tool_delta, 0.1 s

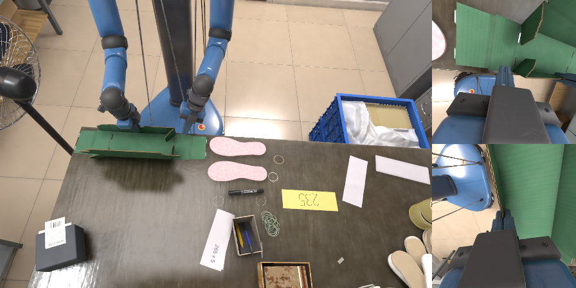R -285 933 565, 12 99 10, -3 10 -99, 7. L -85 932 558, -33 89 -32, -94 -34 3, 0. Base. Camera 973, 4 88 47, 100 -5 0

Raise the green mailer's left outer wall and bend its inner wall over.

R499500499501499501493 L478485489516526508505 B500500500
